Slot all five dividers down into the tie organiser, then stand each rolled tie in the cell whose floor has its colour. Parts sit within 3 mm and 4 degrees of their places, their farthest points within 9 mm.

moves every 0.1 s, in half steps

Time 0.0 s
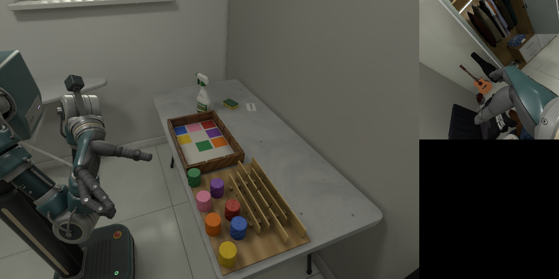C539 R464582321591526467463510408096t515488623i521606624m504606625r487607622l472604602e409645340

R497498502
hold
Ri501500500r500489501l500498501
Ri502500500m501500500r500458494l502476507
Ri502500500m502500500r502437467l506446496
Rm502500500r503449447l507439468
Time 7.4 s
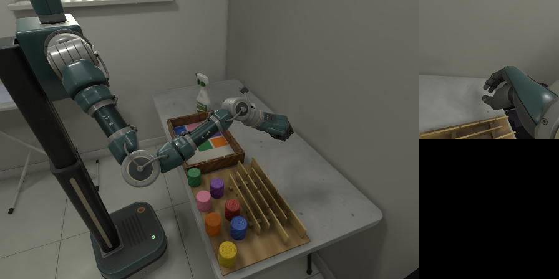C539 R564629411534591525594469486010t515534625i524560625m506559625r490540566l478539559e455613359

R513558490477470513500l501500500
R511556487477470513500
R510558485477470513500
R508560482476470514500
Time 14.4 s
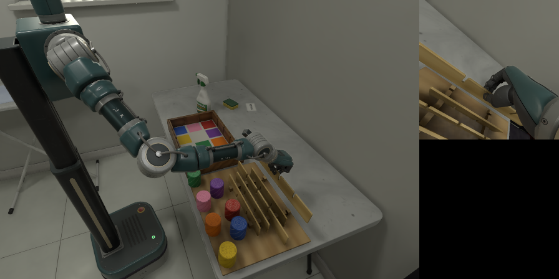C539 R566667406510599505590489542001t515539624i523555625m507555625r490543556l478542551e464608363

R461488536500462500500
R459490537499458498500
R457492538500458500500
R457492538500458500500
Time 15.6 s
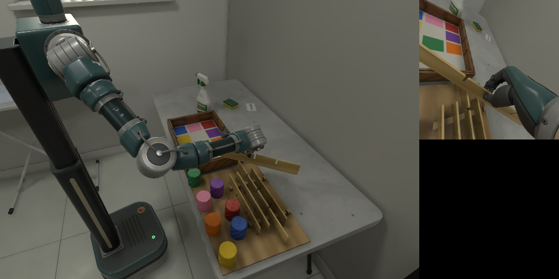C539 R542664429504599510526489596001t515539624i523555625m507555625r490543556l478542551e464608363

R458496540500458500500
R458498540500460500500t500513496i499493498
R459496537500460500500
R457496538500458500500
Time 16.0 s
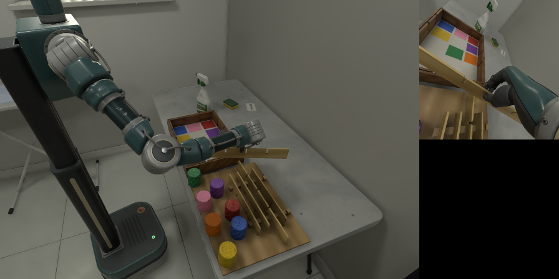C539 R535664436502599511498489599001t515539625i524555626m507555625r490543556l478542551e466609367

R459496537500458500500
R459498537500458500500
R459498537500458500500
R457498538500458500500
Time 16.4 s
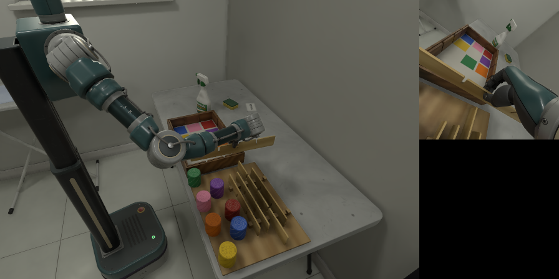C539 R528664443499599511473489596001t515539625i524555626m507555625r490543556l478542551e469610373

R458498540500460500500e519498533
R458498540500460500500
R459498537500458500500
R457498538500458500500
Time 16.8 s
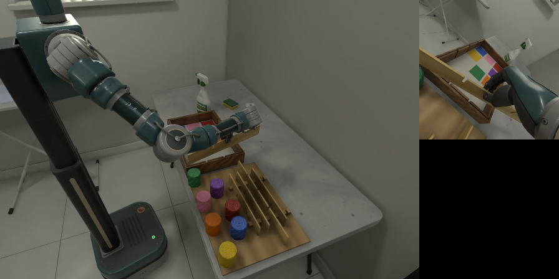C539 R519664451496599510443490582001t515539625i524555626m507555625r490543556l478542551e473610380

R459498537500458500500t501514495i499495498m499492496
R457500538500460500500
R458498540500460500500
R457500538500458500500
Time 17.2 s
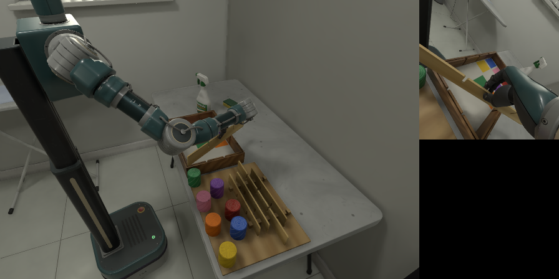C539 R511664459494599509423490563001t515539625i524555626m507555625r490543556l478542551e475611388

R460500539500458500500
R460500539502458499500
R458500540502458499500
R457500538499458498500
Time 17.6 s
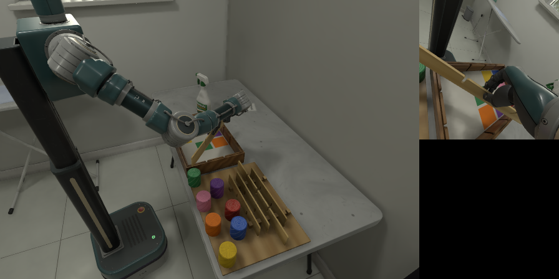C539 R503664467492599507408490537001t515539625i524555626m507555625r490543556l478542551e476611398

R457500538499460498500
R457500538500460500500
R457502538500458500500
R458502540500458500500
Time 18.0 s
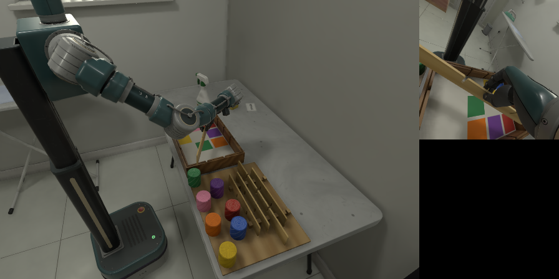C539 R495665474491599504401490509001t515539625i524555626m507555625r490543556l478542551e477611408

R458504540500458500500e507482553
R459504537500460500500e509478552
R461508536502460499500e506480554
R459510537502460499500e499482558
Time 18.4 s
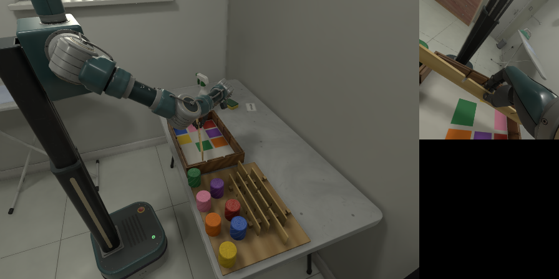C539 R487667482490599502402491481001t515539625i524555626m507555625r490543556l478542551e478607419

R461516533500464500500e495486556
R467520528500470500500
R479524516500482500500
R491520508
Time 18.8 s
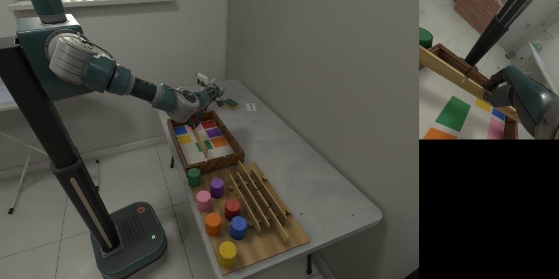C539 R482671487490599500407491464001t515539625i524555626m507555625r490543556l478542551e476606428

R496512500500498500500
hold
hold
hold
R497502502500500496500
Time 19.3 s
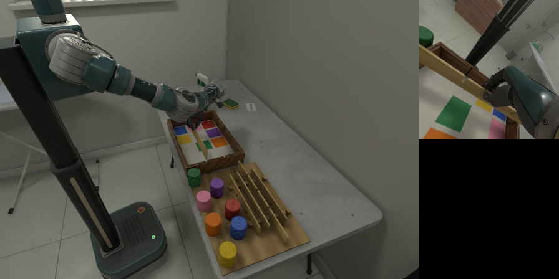C539 R482672486490599500407491463001t515539625i524555626m507555625r490543556l478542551e476607429

R496506505
R495510503501500493500
R495512503e502496503
R496514500e503492505
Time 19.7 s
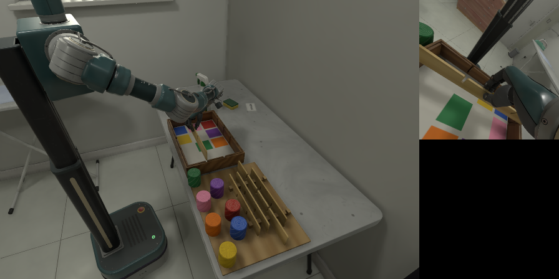C539 R482674487494600500407494463001t515539625i524555626m507555625r490543556l478542551e475607429

R498514501e501492511
R497514502e497498511
R497512502e496500509
R497508499
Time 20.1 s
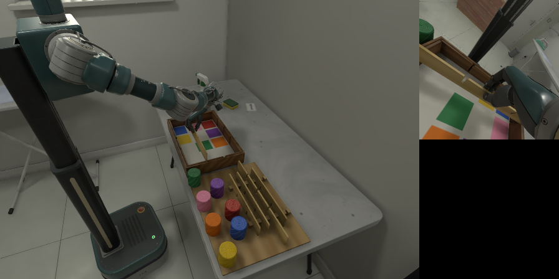C539 R482677487493600501407494463001t515539625i524555626m507555625r490543556l478542551e475606430

hold
R497502499
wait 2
R496502498501500497500t503522491i498490496m499488494r500499501l500499501
R497502495500500496500t504533483i497485493m498483490
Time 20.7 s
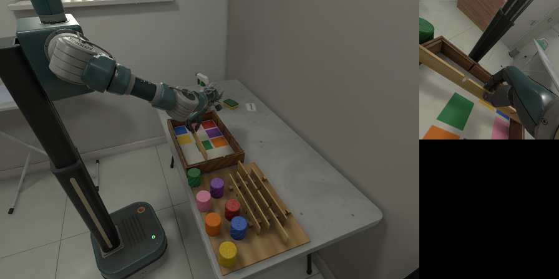C539 R482677487494600501407495463000t515540625i524555626m507554625r490543556l478542551e475606430

R497506495t505534482i496484493m498482489
R498510497498502497500r499501500l501500500
R495512503
R493512508i497484493r500501499
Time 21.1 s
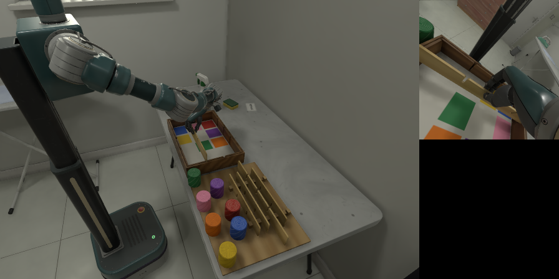C539 R481679487496600500407496464000t515540624i523555625m506554625r490543556l478542552e475607429

R493512508
R496514505
R497514499
R499512494
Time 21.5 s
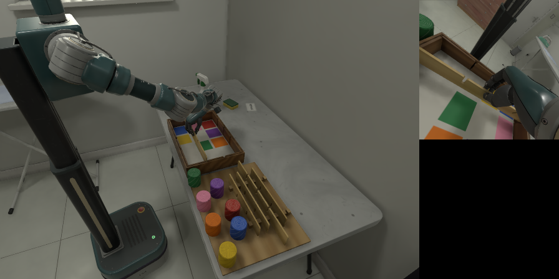C539 R482682487496600500407496464000t515540624i524555625m506554625r490543556l478541551e474607431

R499512494
R498514497
R498514504
R494512510
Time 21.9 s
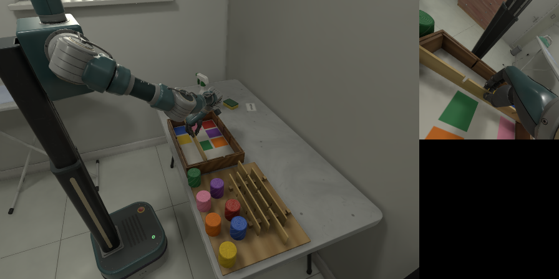C539 R482684487496600500407496464000t515540624i524555625m506554625r490543556l478541551e473608432

R493512508
R494514506
R497514499
R500512496
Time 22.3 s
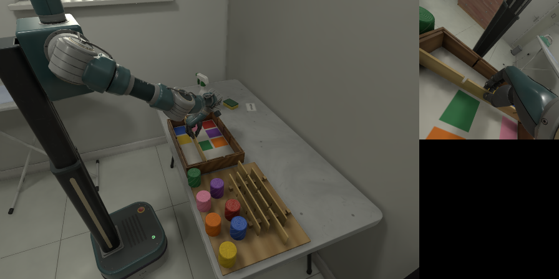C539 R482686487496600500407496464000t515540624i524555625m506554625r490543556l478541551e472608434

R499514494500500500500
R498516497
R497516502
R494512506
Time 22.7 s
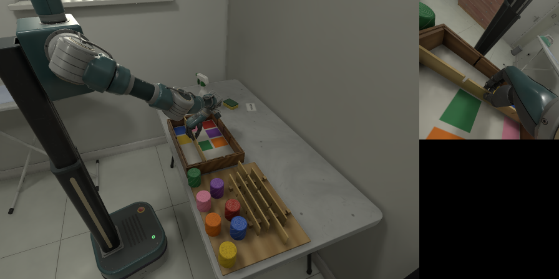C539 R482689487496600500407496464000t515540624i523555625m506554625r490543556l478541551e471609435

R496510505
R497508502
hold
hold
R497508499t502518493i499492497m500491496
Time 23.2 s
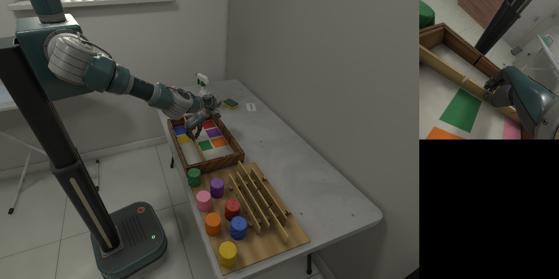C539 R482689487496600500407496464000t515540624i524555625m506554625r490543556l478541551e470609436

Rt500499500i500499500m500499500
Ri500501500m500501500
Rt500499500i499502500m499501500
Rt500499500i499502500m500502500
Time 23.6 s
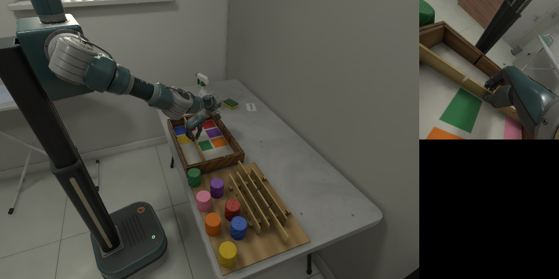C539 R482691487496600500407496464004t515538625i524557626m506556625r490543556l478541551e470609437

Rt500498500i500503500m500502500
Rt500497500i500503500m500503500
Ri500502500r500500501
Rm500501500r500500503l500499504
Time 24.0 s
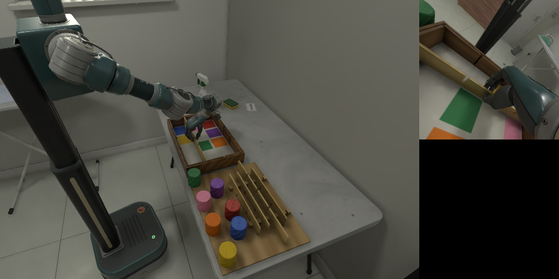C539 R482691487496600500407496464009t515535625i523560626m506559625r490543557l478541552e470609436

Rt500499500r500498506l500499503
Rr500499503l501497504
Rr500498505l501498503
Rr500499504l501499503
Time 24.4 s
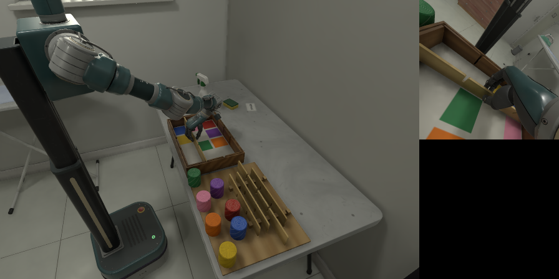C539 R482691487496600500407496464010t515535625i523560626m506559625r490541562l479539556e470609436

Rr500498503l500500502
Rr500500502l500500502
Rr500500502
hold
Rl500501501
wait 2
R496488500
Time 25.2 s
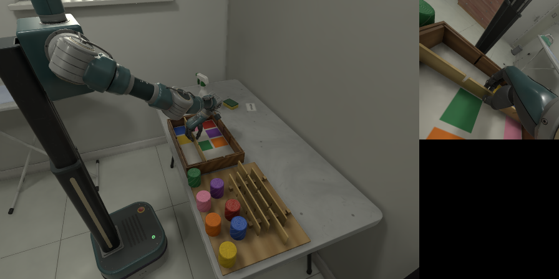C539 R482691487496600500407496464010t515535625i523560626m506559625r490540566l479539560e470609436

R497472499
R500448496500504500500
R506434490500510500500
R515432478500522500500
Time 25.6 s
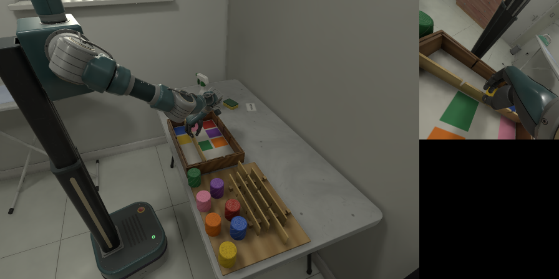C539 R482684487496600500406496465010t515535625i523560626m506559625r490540566l479539560e474608430

R522444467500532500500e532486431
R527460459501538502500
R527472459501540502500
R528482461499542503500
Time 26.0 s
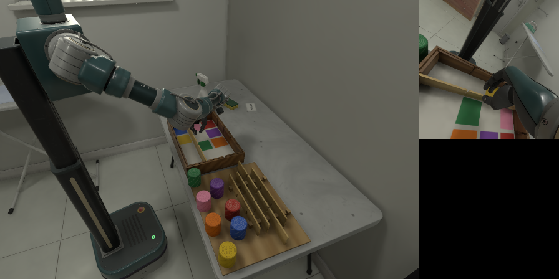C539 R487674480496600502401496487010t515535625i523560626m506559625r490540566l479539560e479606415

R528486461498542501500
R530490460500542500500
R529494458500540500500
R529496458501540502500
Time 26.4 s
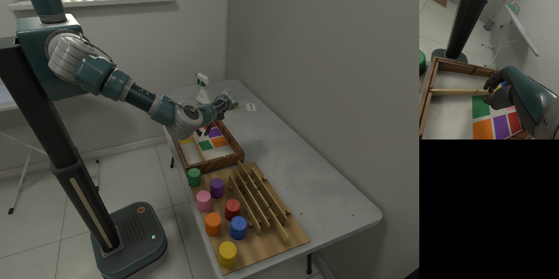C539 R494671471496600503402495519010t515535625i523560626m506559625r490540566l479539560e480606402

R527496459501540502500
R529496458500542500500
R529498458500542500500
R529498458500542500500
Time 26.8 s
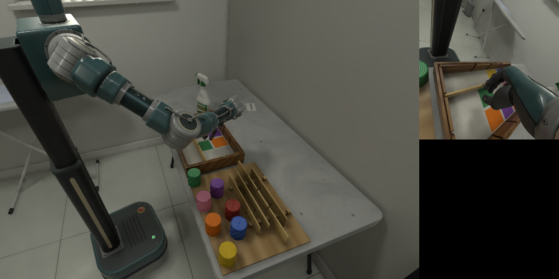C539 R500670462496600504412494546010t515535625i523560626m506559625r490540566l479539560e478606390

R529498458500540500500e493488444
R529498458500540500500
R530498460502542499500
R527498459502542499500
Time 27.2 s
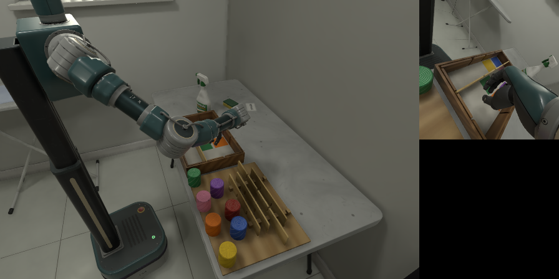C539 R507670454497600506428494569010t515535625i523560626m506559625r490540566l479539560e476604379

R527498459500542500500
R527498459500540500500
R530498460500540500500
R530498460502540499500
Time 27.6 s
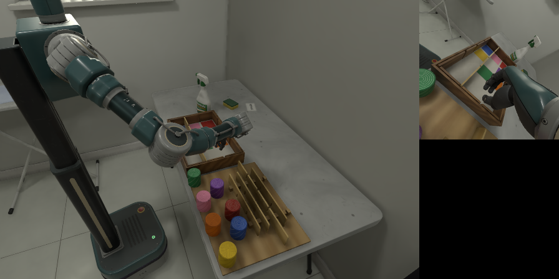C539 R513670446498600507451493587010t515535625i523560626m506559625r490540566l479539560e473603369

R530498460502542499500
R527500459500542500500
R527498459500542500500
R527500459500542500500
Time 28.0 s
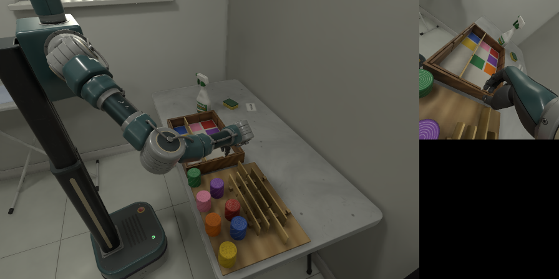C539 R520670438500600507478493597010t515535625i523560626m506559625r490540566l479539560e469600361

R529500458502540499500
R527500459502540499500
R527498459500542500500e487478468
R528500461500542500500e491478473
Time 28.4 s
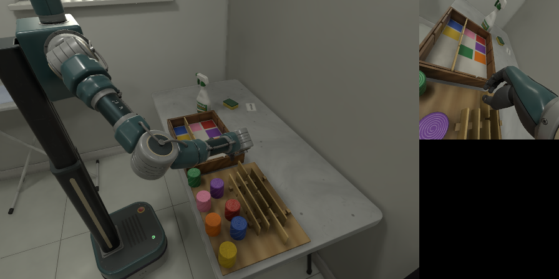C539 R526670429502600508506492599010t515535625i523560626m506559625r490540566l479539560e466597354

R530500460500542500500
R527502459502540499500
R527498459501540497500
R527500459499540498500
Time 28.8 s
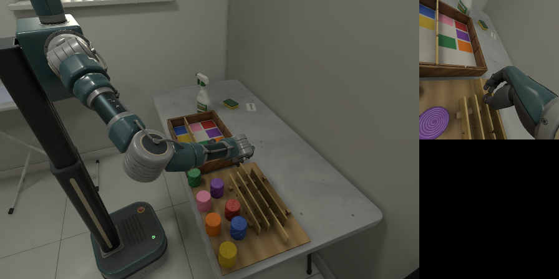C539 R532670421504600508534491594010t515535625i523560626m506559625r490540566l479539560e464593349

R528500461500542500500
R528502461500542500500
R530500460501542497500
R528500461501542497500
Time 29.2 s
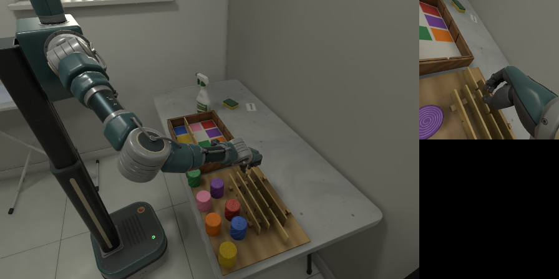C539 R539671413506600507560491580010t515535625i523560626m506559625r490540566l479539560e463589346

R528502461502542499500
R528504461500542500500
R528508461500542500500
R528512461499542498500
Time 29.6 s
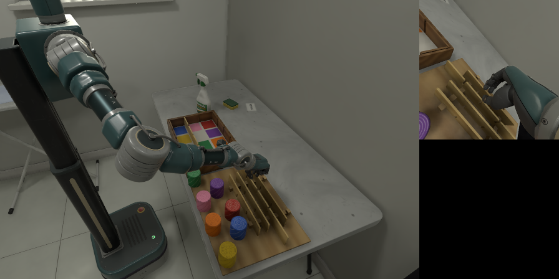C539 R546672404508600506580490560010t515535625i523560626m506559625r490540566l479539560e463587345

R526518460501542497500
R524526466502538499500
R521536468500532500500
R512538481500520500500
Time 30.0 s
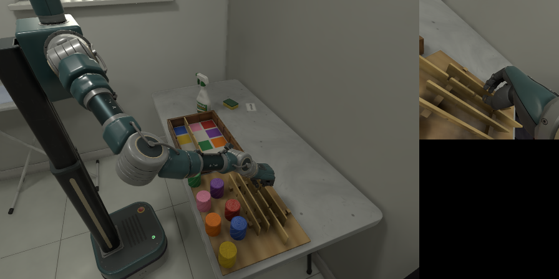C539 R551677397509599504592490537010t515535625i523560626m506559625r490540566l479539560e462594347

R502530492499510498500
R497516499
hold
hold
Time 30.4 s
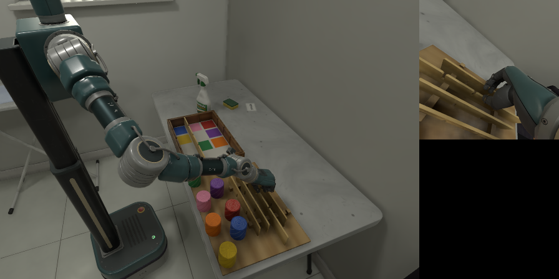C539 R552682396510599503594489533010t515535625i523560626m506559625r490540566l479539560e461598349

hold
hold
hold
R496498505
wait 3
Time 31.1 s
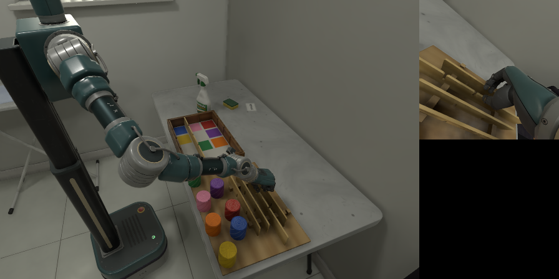C539 R552682396510599503594489533010t515535625i523560626m506559625r490540566l479539560e461598349

R495506498501500497500
R493514499502500495500
R491524500503500494500
R493526499
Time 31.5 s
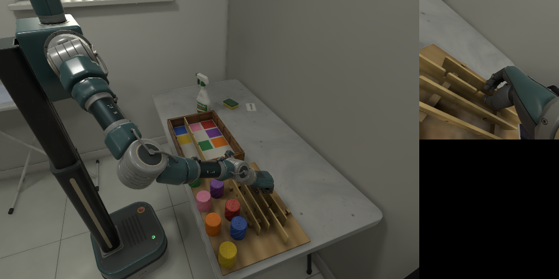C539 R552685396513599505593486533010t515535625i523560626m506559625r490540566l479539560e460600350

R493528499
R496522500
hold
R497502502
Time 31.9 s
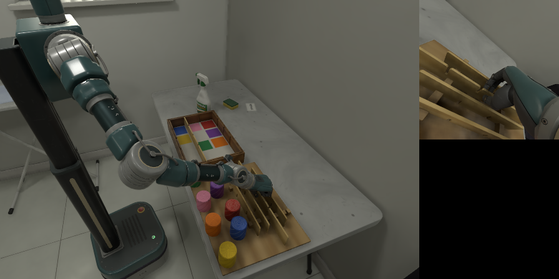C539 R551689396513599505593486533010t515535625i523560626m506559625r490540566l479539560e459603352

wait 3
Rt500504500i500496500m500498500
R497500502t500506500i500494500m500495500
Ri500493500
Rt500506500i500493499m500495500
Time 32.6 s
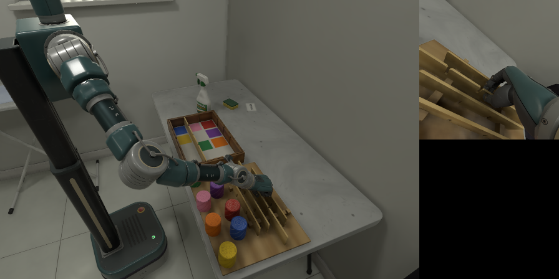C539 R552690396513599505593486533003t515538625i524556626m506556626r490540566l479539560e459603352

R496498500t501504498i500497498m500499499
Rt501510496i499496498m500498498r500500498l500500498
Rt502515494i498494497m500496497r500500497
Ri498493497m500495497l501500497
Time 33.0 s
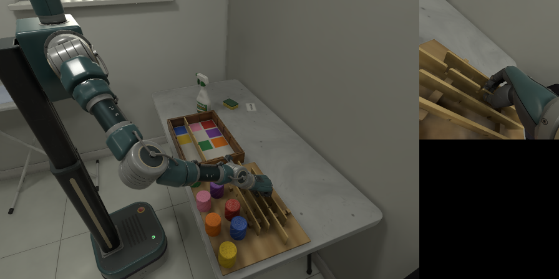C539 R552690396513599505593486533001t515539624i524555626m506556625r490540565l478539558e459603352

R497492502i498492497r500500497
R497486502r500500497l501501498
R496474500l500500498
R496464500r500500497l500500498
